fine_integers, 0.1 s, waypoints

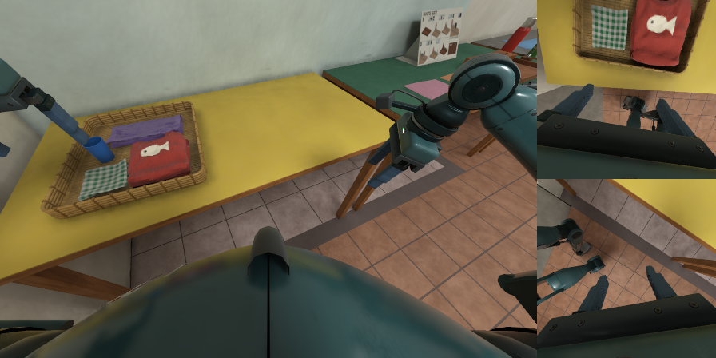R 391 -245 150, 9 24 -97, 94 -35 0, 66. L 356 392 261, 14 4 -99, 27 -96 0, 110. Base. Head 0 50. Camera 106 0 459, 64 0 -77, 0 -100 0
39146,-24540,15034,-24462,-16984,-3154,6631,35566,39243,26096,-30839,-4325,-2309,11000,0,0,0,1,8712

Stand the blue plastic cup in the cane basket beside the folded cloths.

done
